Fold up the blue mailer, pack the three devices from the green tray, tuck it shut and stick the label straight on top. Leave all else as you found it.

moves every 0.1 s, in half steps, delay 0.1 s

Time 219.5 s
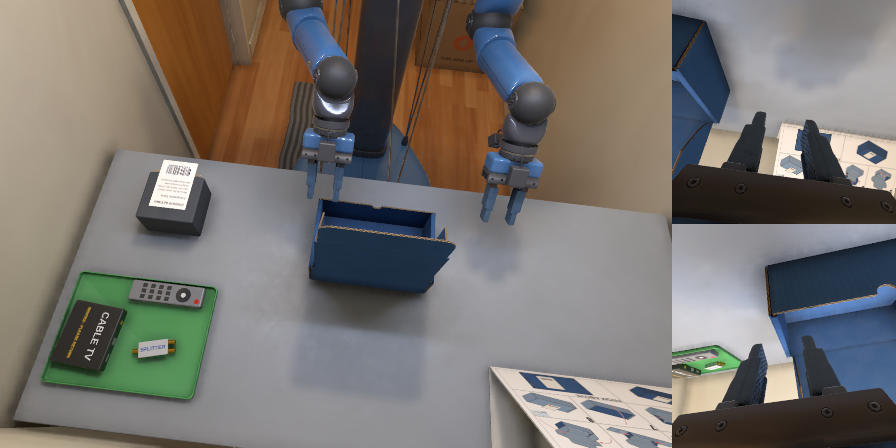C566 R501696352492577436599501488041e485674463 L589697341492577436599500489040e592674455

B505456518
B505452520
B505455519
B504465515
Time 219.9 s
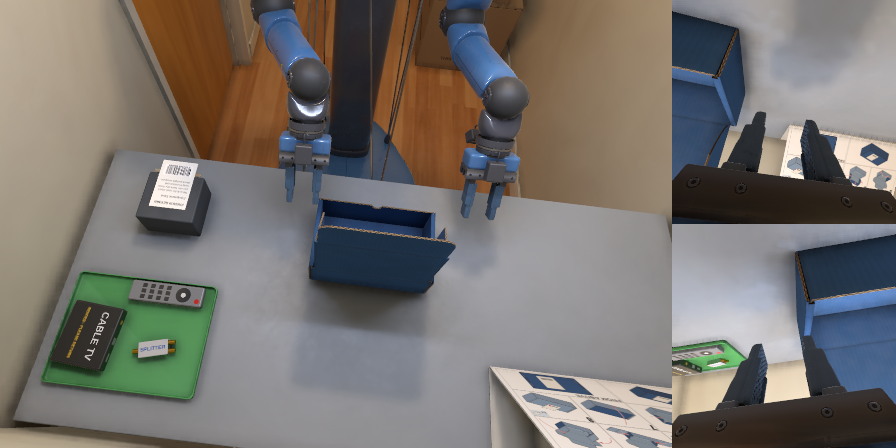C566 R487696350496577436600500493041e465674460 L576696344496577436600499494040e573674458

B503478510
hold
hold
hold
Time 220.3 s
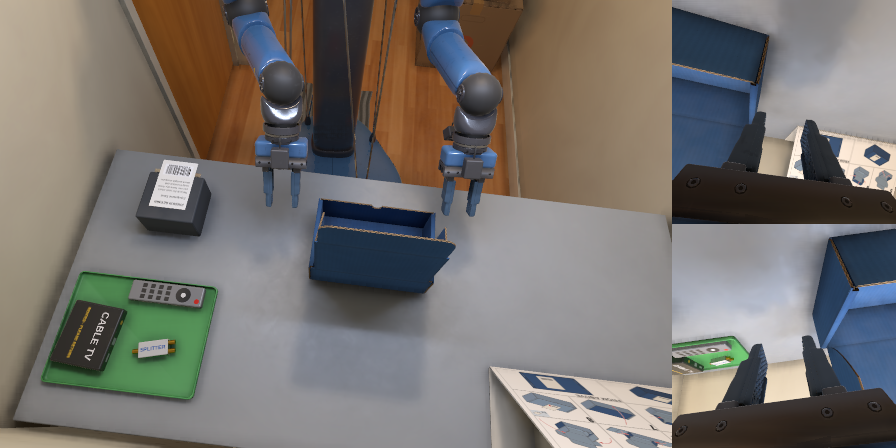C566 R482696348498577436600500496041e460674459 L571696344498577436600499496040e568674458

hold
hold
hold
hold
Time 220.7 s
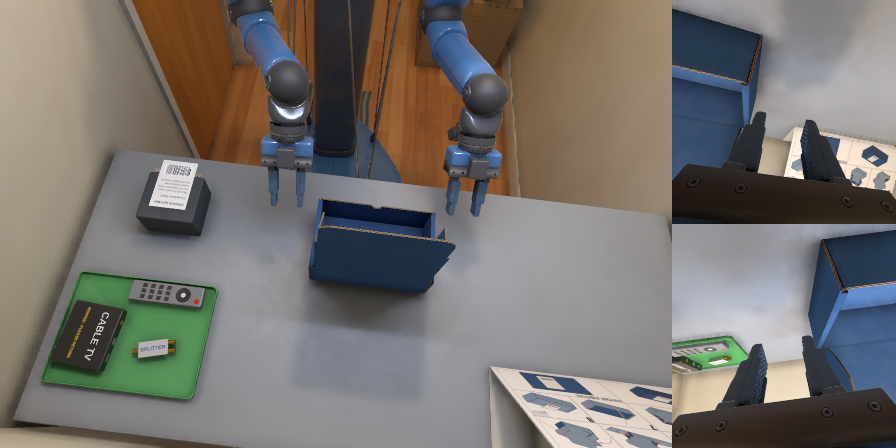C566 R483696349497577436600500496041e460674459 L572696345498577436600500496040e568674458

hold
hold
hold
hold
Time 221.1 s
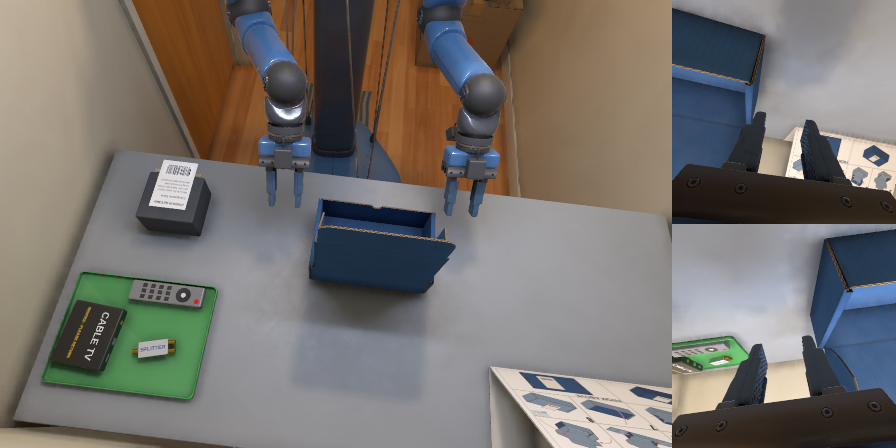C566 R483696349497577436600500496041e460674459 L572696344498577436600500496040e568674458

L497498500
Re500506497 Le500508497
R500498500e501514496 Le501514496
Re503518494 Le500518494
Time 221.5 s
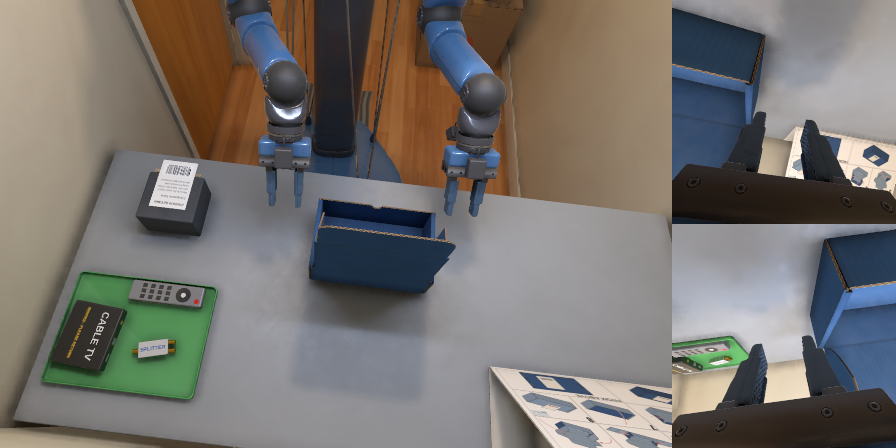C566 R483696349497577436600500496041e460676458 L572696344498577436600500496040e568675458

Re501520493 Le501520493
Re503524491 Le501524490
Re504528490 L500498500e501528487
Re504530487 Le501532487
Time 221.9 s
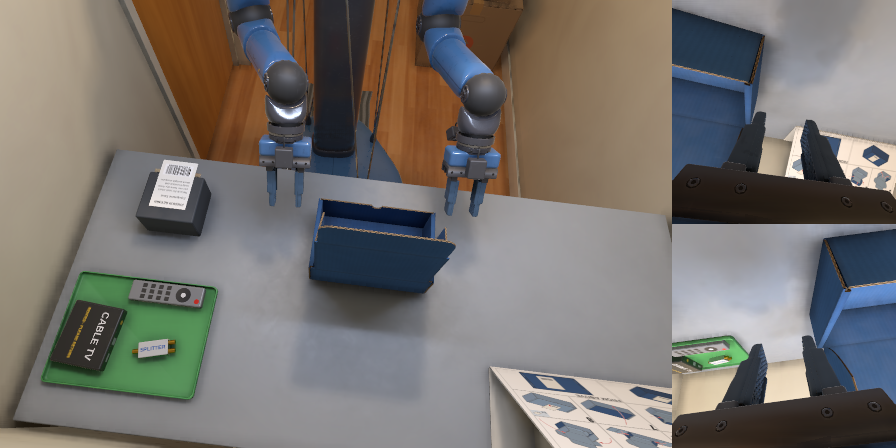C566 R483696349497577436600500496041e461681456 L572696344498577436600500496040e568681456

R500498500e505534486 L500498500e501534484
Re505536483 Le501536482
Re507538482 Le501538479
Re507538479 Le502540477
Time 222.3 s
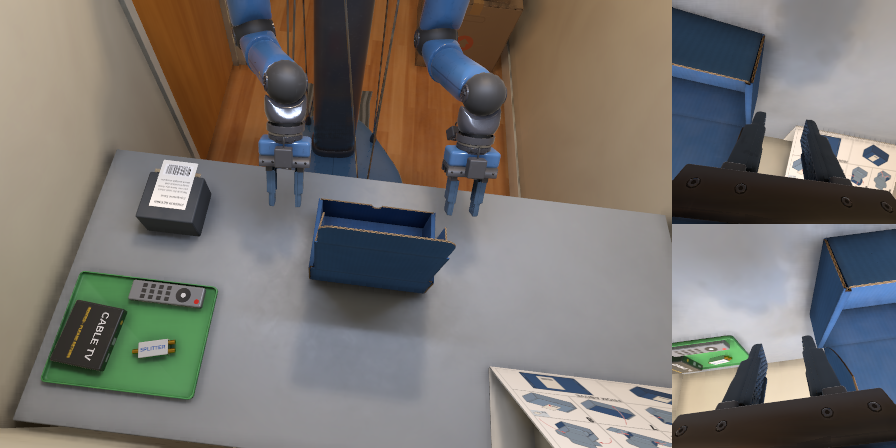C566 R483696349497577436600500496041e462689453 L572696344498577436600500496040e568689452

Re508538477 Le501540476
Re508538477 Le502538475
Re510536476 Le502538475
Re508536474 Le502538472
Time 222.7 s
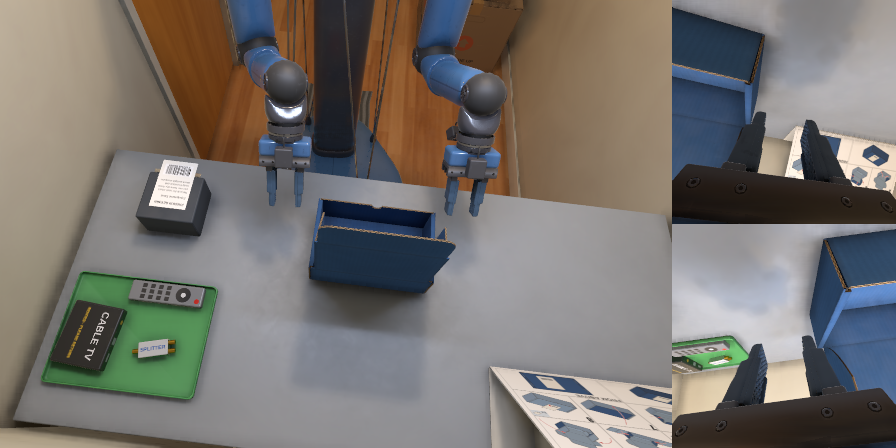C566 R483696349497577436600500496041e464697448 L572696344498577436600500496040e569697447

Re509536473 Le502538472
Re511536472 Le502536469
Re509534470 Le504536467
Re509534470 Le502534466
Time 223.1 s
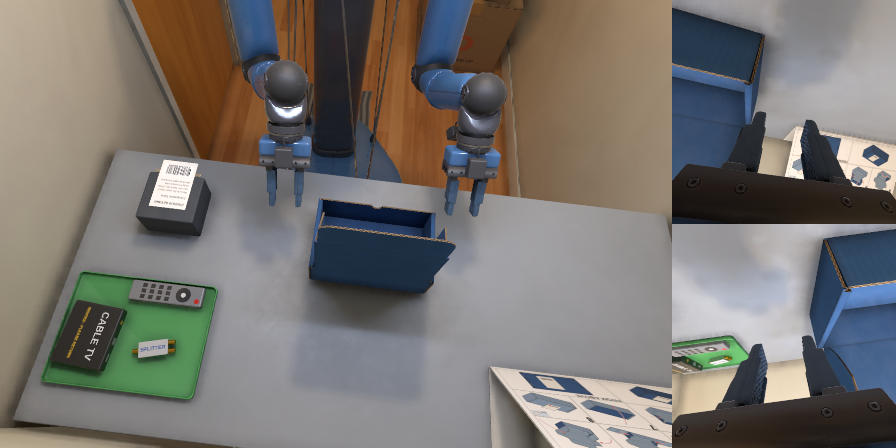C566 R483696349497577436600500496041e466705442 L572696344498577436600500496040e569706440

Re511532469 Le502534466
R500500500e511532469 Le502532466
Re511530469 Le502532463
R500500500e509526470 L500500500e502526469
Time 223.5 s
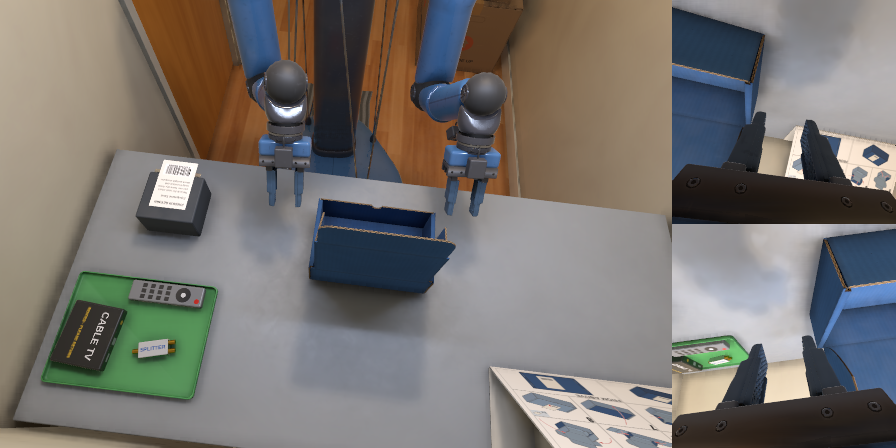C566 R483696349497577436600500496041e468712435 L572696344498577436600500496040e570713432

Re508520477 Le502520475
Re505514483 Le501514482
Re504512487 Le501512484
L500502500
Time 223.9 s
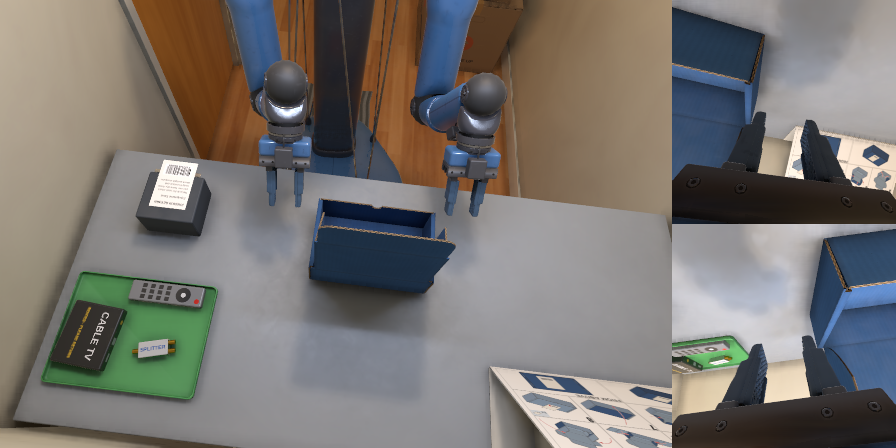C566 R483696349497577436600500496041e470716430 L572696344498577436600500496040e570716427

R500502500e503506494 Le500506494
hold
hold
hold
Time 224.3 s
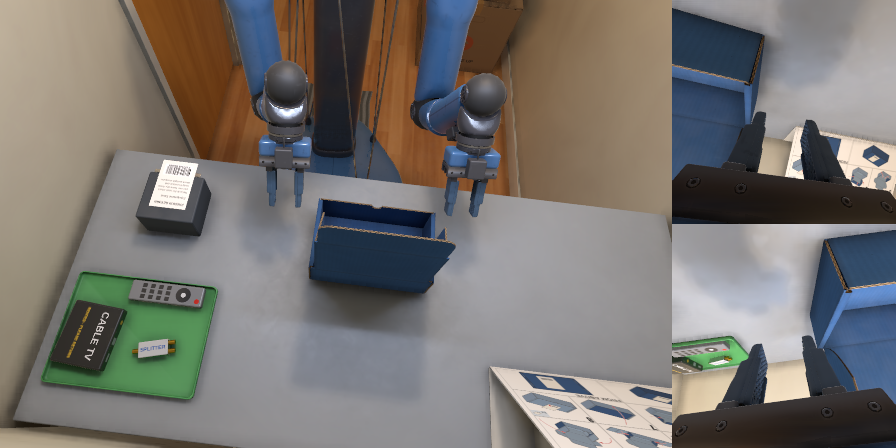C566 R483696348497577436600500496041e470716429 L572696344498577436600500496040e570717427

hold
R473500471500514497510
R445500441500528492500
R437502430500534492500
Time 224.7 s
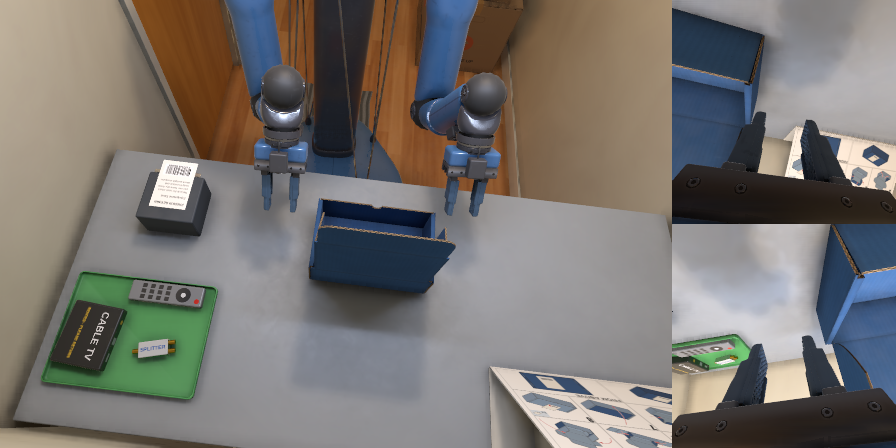C566 R477696342493577437599497485041e469715425 L572696345498577436600500496040e570717427

R437500430500534492500
R437498433500534492500
R437498433500534492500
R437500433500534492500
